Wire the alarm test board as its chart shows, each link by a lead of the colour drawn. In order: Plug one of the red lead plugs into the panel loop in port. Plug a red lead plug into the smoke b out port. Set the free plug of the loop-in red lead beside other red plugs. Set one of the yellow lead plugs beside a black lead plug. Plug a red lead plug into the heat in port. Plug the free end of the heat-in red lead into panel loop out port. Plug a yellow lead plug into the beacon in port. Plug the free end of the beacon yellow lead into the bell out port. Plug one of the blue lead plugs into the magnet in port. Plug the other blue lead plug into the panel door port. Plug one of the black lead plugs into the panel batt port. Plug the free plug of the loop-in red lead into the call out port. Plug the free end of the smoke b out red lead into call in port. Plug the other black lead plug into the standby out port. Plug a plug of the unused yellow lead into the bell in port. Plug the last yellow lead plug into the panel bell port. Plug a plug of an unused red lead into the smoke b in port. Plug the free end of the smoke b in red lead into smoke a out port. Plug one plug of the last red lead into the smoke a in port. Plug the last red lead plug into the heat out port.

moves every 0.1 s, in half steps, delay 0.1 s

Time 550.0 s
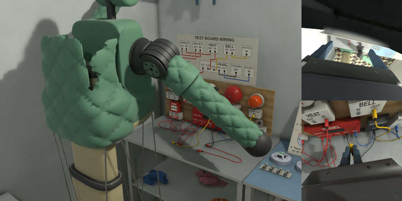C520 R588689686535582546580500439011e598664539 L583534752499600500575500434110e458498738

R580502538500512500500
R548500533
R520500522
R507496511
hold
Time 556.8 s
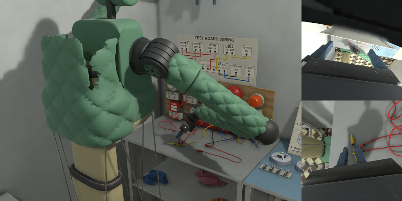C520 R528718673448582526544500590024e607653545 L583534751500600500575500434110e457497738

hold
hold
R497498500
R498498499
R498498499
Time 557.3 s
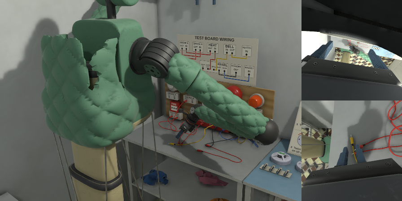C520 R528718673449582526544500590024e607654546 L583534752499600500575500434110e457497738

hold
hold
hold
R486516507
R474534512
R463548516500502500500
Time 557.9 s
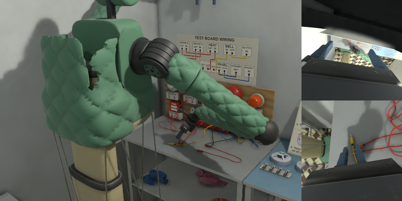C520 R528719674449582526544500590024e607654546 L583534752499600500575500434110e457497738

R465550517
R467544514
R477534512500502497500
R485520506
R490510502
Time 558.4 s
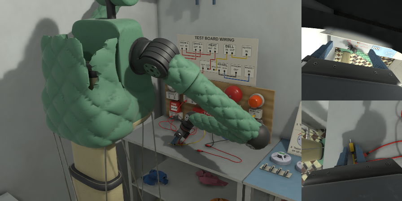C520 R520731678449582526545500589024e601662551 L583534752500600500575500434110e458497738

R496502502500500500500
hold
hold
hold
R496498499500500500476
hold
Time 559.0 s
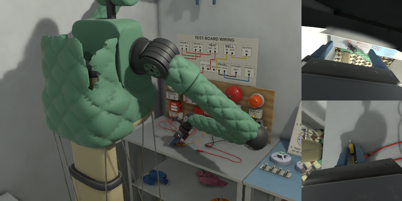C520 R519733678449582526546500589024e600663552 L583534752499600500575500434110e458497738

hold
hold
hold
R497498500
hold
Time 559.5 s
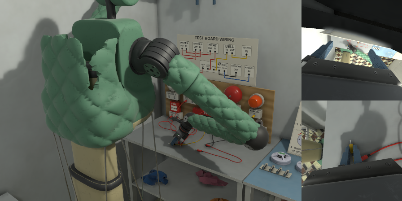C520 R519733678449582526546500589011e600663552 L583534752499600500575500434110e458497738

hold
R492484485500504500500
R489464470500510500500
R503434469500532500500
R526412478501552498500
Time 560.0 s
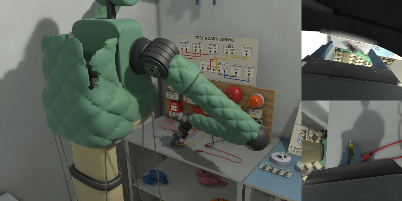C520 R518730675450582528549500587011e600662548 L584534752499600500575500434110e458497738

R552410491500566500500
R574422505500572500500
R594446516500572500500
R610462519501574498500
R618476524501574498500
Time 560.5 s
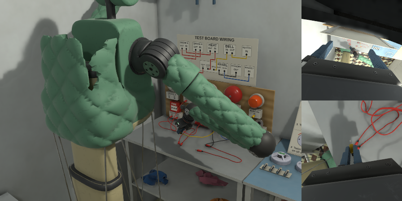C520 R533710674472582550587500549011e599661532 L583534751500600500575500434110e458497738

R617486528501572498500
R617496535500574497500
R613506543500576497500
R604520553498574499500
R592532564500572500500e445566581
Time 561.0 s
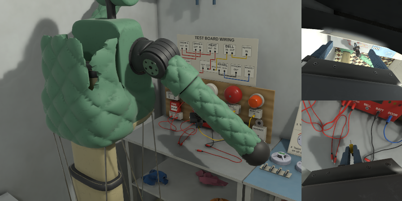C520 R563708682508582557599500486011e591668529 L583534752499600500575500434110e457497738

R579544577500570497500e438568605
R563550587500562497500e437562619
R534548594500542497500e444548623
R505544593498524499500e455532616
R490534578
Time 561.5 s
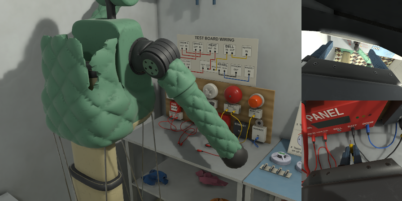C520 R582719702536582545578500437011e576683552 L584534752499600500575500434110e458497738

R488520552
R490512528
R494502513
hold
R499498502
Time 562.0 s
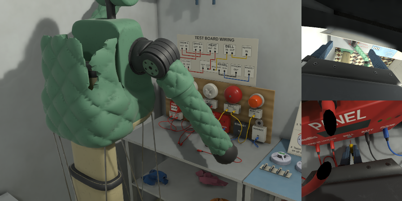C520 R580725714538582543575500434011e571686565 L583534752500600500575500434110e457497738

hold
hold
hold
hold
hold
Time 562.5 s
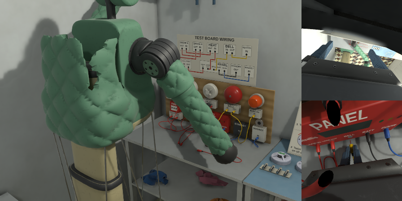C520 R580725715538582543575500434011e571686565 L583534752499600500575500434110e457497738

hold
R500498497
hold
hold
R498496499
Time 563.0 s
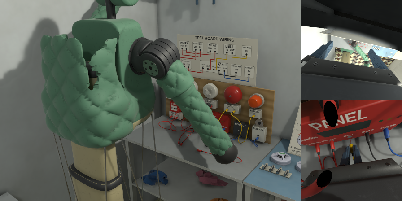C520 R580725714538582543575499434011e571686565 L583534752500600500575500434110e457497738

hold
hold
R503498503503500500500
R508498509504500498500
R511496512
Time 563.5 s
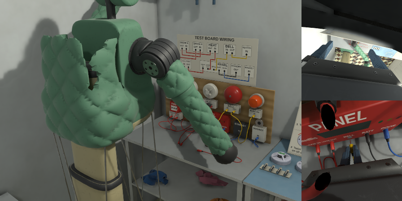C520 R581725715538582543575500434011e571686565 L583534752500600500575500434110e458497738

R511496515
R513496513
R513496516
R516496518
R516496518
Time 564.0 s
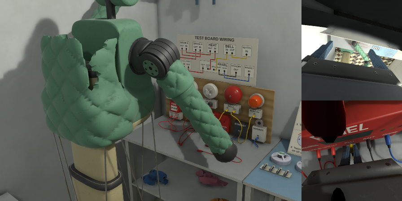C520 R584725718538582543575500434011e571685568 L583534752500600500575500434110e458497738

R514496517
R511496512
R508496509
R505496504
hold
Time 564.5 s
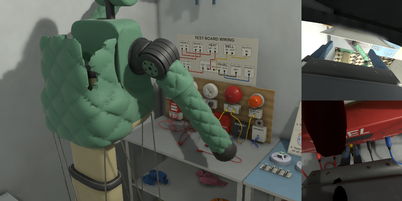C520 R584725719538582543575500434011e572685569 L583534752500600500575500434110e458498738

hold
hold
R500496500
R497496497
R495496496
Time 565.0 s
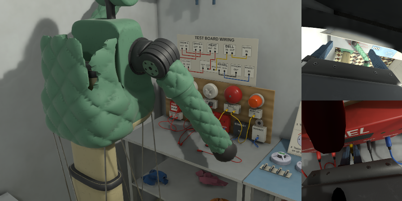C520 R584725719538582544575500434011e571685569 L583534752500600500575500434110e458497738

hold
R495496496501500498500
hold
hold
hold
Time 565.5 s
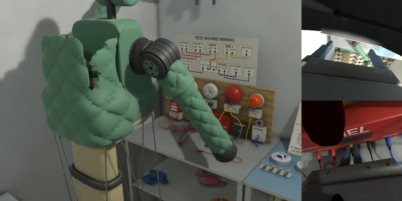C520 R584725719539581544575500434011e571686568 L583534752500600500575500434110e457497738

hold
R495496496500500500513
hold
hold
hold
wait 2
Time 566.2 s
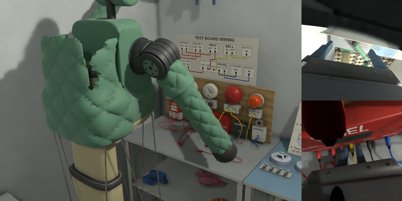C520 R584725718539581545575500434024e571686567 L583534752500600500575500434110e457497738

R494488495
R484468484e510494501
R470442470500494500500e520490485
R455418454500482500500e532482465
R441404443500464500500e548470449
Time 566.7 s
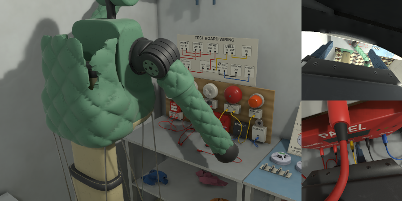C520 R581719716538581545576500435024e573685565 L583534752500600500575500434110e458497738

R432402438500446500500
R429404438500432500500
R428410440499424502500
R430420444497422500500
R430434449499422502500
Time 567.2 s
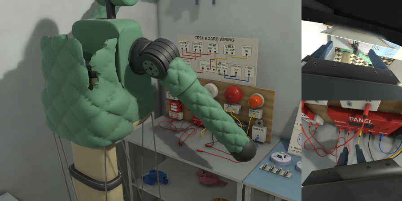C520 R565696700513581558597500477024e589673548 L583534751500600500575500434110e458497738

R432446453499420502500
R435458459500420500500
R438468461500418500500
R441478464499418502500
R446484468499420502500
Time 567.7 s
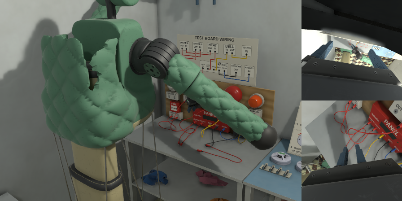C520 R549683688475581552589499545024e606655542 L583534752499600500575500434110e457497738

R449490470499422502500
R452496470499420502500
R455500470500420500500
R458502472500420500500
R464506478500422500500
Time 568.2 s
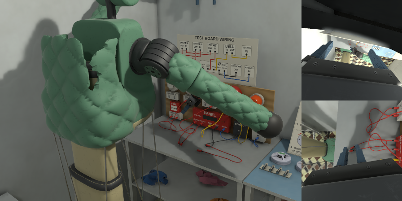C520 R536682679446582520533499594024e613647553 L584534752499600500575500434110e457497738

R469512481498420499500
R475520487498422499500
R482530493498420499500
R493542499498422499500
R502556510498422499500
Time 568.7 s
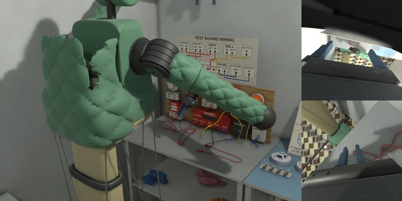C520 R530687675445582484471499596024e612646569 L583534752499600500575500434110e457497738

R515570520500422500500
R522584529500424500500
R527592533501426498500e476482613
R522590529500438497500e484468606
R517570520503464497500e486478569
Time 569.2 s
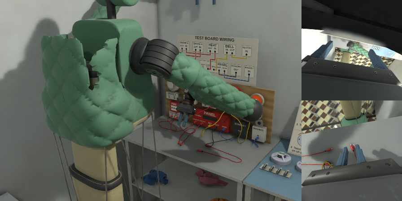C520 R534707681467581452417499555024e606646594 L583534752499600500575500434110e457497738

R506546508501484498500
R503524500501494498500
hold
R498500499
R498498499
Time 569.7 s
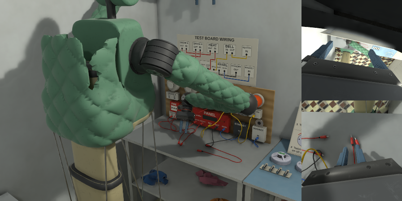C520 R537718684477582447408500539024e604644602 L583534752500600500575500434110e457497738

hold
hold
hold
hold
R483504483500494500506
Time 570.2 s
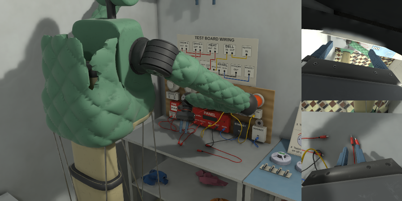C520 R537718684477582447408500540024e604644602 L583534752500600500575500434110e457497738

R467512465500488500500
R448522443500482500500
R440530434500480500500
R439536436500480500500
R453536450500484500500
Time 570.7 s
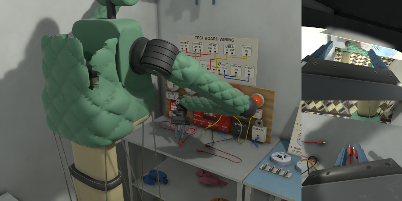C520 R527724672484582445404500527030e601649600 L583534752500600500575500434110e457497738

R470540470500490500500
R487540487
R497524503
R502508510
R504498514
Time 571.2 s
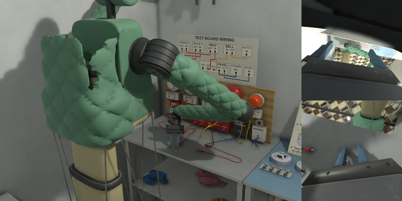C520 R522733667488582444402500521030e599652600 L583534752500600500575500434110e457497738

R507498514
R516498506e505490509
R528498498
R536498494
R531498492500498500489
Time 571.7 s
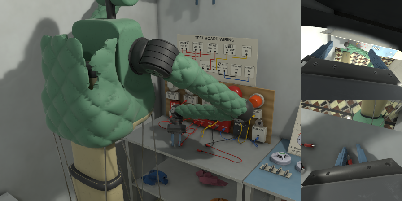C520 R525733670488582444402500522030e600650600 L583534752500600500575500434110e457497738

R511498499
R490498512
R487498528
R498496540
R507498542
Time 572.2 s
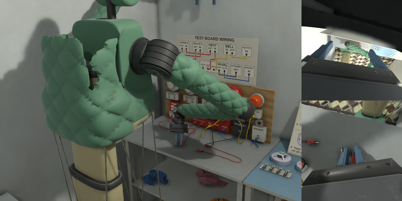C520 R528733673488582444402500521019e599650603 L583534752500600500575500434110e457497738

R508498538
R505498522
R503498513503500500500
R500498503
hold
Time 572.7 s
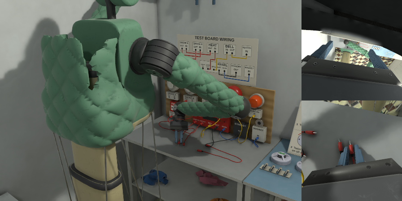C520 R529733680488582444402500521019e597649607 L583534752500600500575500434110e457497738

hold
hold
R498496499500500500481
hold
hold
hold
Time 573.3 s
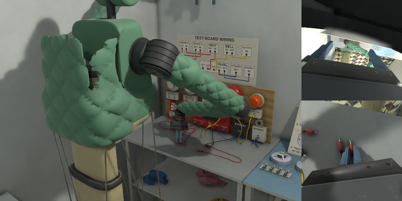C520 R529732680488582444402500521010e597649607 L583534752500600500575500434110e457497738

hold
hold
hold
hold
R495476496501504498500
R488452493501512498500
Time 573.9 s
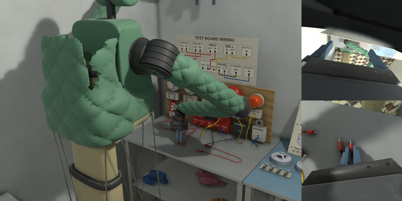C520 R529732680488582444402500521011e598649607 L583534752500600500575500434110e457497738

R469432484500532500500
R448428475500554500500
R432432469502570501500e516518435
R431440471500572503500
R429442472499574502500
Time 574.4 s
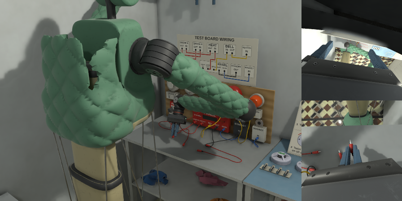C520 R520718676471583452415500553011e602650597 L583534752500600500575500434110e457497738

R428440474499576502500
R434442479500576500500
R443446484502574501500
R454450495502574501500
R465452507500574500500
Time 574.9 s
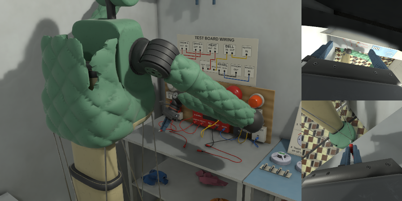C520 R504703670448583481465500594011e604656577 L583534752500600500575500434110e457497738

R482454524500574500500
R498458537500574500500
R513464550500576500500
R525468560500574500500
R537468571500574500500
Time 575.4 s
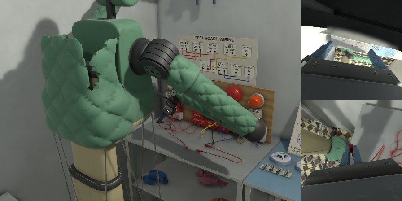C520 R501693677447583517530500596011e601661565 L583534752500600500575500434110e458497738

R545472577500574500500
R551476579501574498500
R552480578500574497500
R555484575500574497500
R560488574498576499500
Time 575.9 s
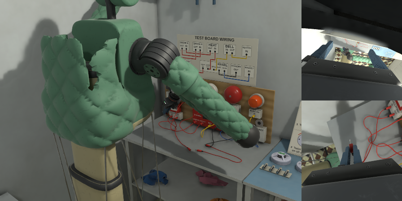C520 R513686696467583545582500558011e594668567 L583534752499600500575500434110e458497738

R563494571498576499500
R566498568500576497500
R565504562500574497500
R566510561498576499500
R569512561498576499500
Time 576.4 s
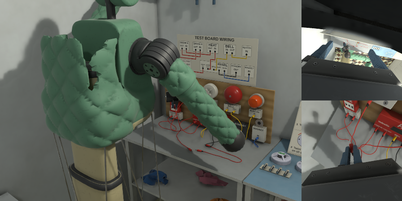C520 R529685714502583555600501495011e581678577 L583534752500600500575500434110e458497738

R571512562498574499500
R575514566498568499500
R577512570498558499500e462496583
R560508556500534497500
R542504538500514497500
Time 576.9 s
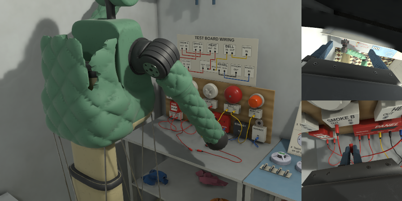C520 R550689733534584542577501436011e566682596 L583534752500600500575500434110e458497738

R521500518
R512496507
R503498500500500500500
hold
R498498499
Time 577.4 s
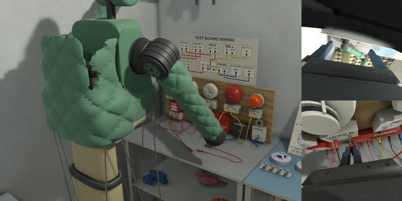C520 R554690737536584541575500434011e566681598 L583534752500600500575500434110e457497738

hold
hold
hold
R506498502497500503500
R510498506496500505500
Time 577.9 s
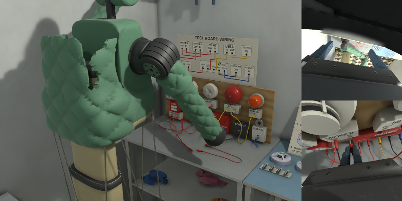C520 R554690738536584541575500434011e566681599 L583534752500600500575500434110e457497738

R515498510
R512498510
R513496513
R516496516
R517496517
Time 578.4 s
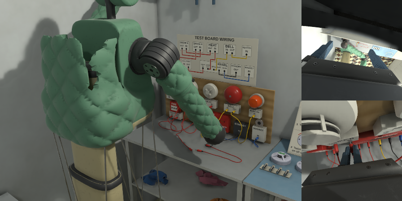C520 R557691740534586539575500434011e566680601 L583534752500600500575500434110e457497738

R519496518
R516496516
R513496513503500497500
R509498508
R505498504
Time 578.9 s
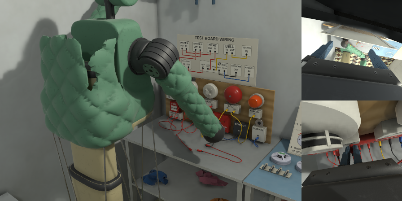C520 R558690742533587537575500434011e566679604 L583534752500600500575500434110e458498737

hold
hold
hold
R501498498
R498498496
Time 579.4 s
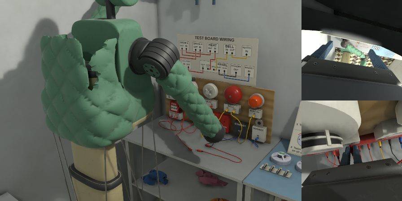C520 R558690742534586537575500434011e566679603 L583534752500600500575500434110e458498738

R497498495
hold
hold
hold
R497496495500500500513
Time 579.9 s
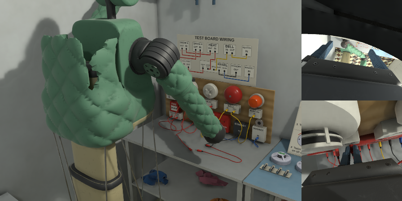C520 R558691742535585539575500434011e566679602 L583534752500600500575500434110e457497738

hold
hold
hold
R495486493
R486466483e508492506
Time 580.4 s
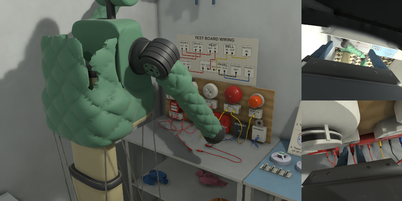C520 R558690742535585539575500434024e566679602 L583534752500600500575500434110e457497738

R471452460500494500500e515496489
R454454430500484500500e519504461
R442476404500472500500e522512430
R441504390500462500500e530514402
R444528390500448500500e541506383
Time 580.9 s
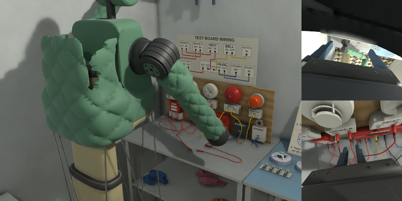C520 R549682729530585543581500442024e570680594 L583534752500600500575500434110e457497738

R450538398500434500500e556490377
R458538407500424500500e568472382
R464538418502420501500e573460394
R468534426502420501500e575448411
R471532432502420501500e573440428
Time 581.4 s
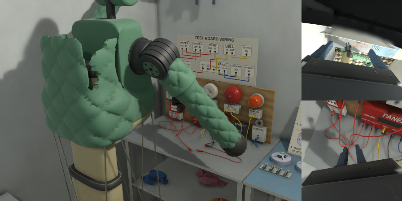C520 R538690705504585553600499494024e584677564 L583534752500600500575500434110e458497738

R475528437500420503500e568438447
R476526441500420503500
R479524444502420501500
R483524446502420501500
R484522450500420503500
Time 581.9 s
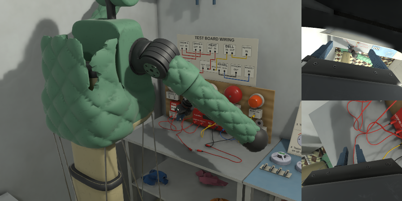C520 R532698689468584543580499560024e600663550 L583534752499600500575500434110e458497738

R489520454499420502500
R491518458499420502500
R494516461499422502500
R497514466500422503500
R500512469500420503500
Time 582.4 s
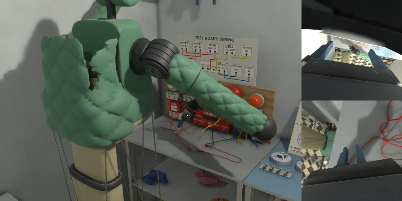C520 R530704677447584512523500597024e609653554 L584534752499600500575500434110e458498738

R503510474499420502500
R505508478500420500500
R509508484500422500500
R510508485497422500500
R513506485497422500500
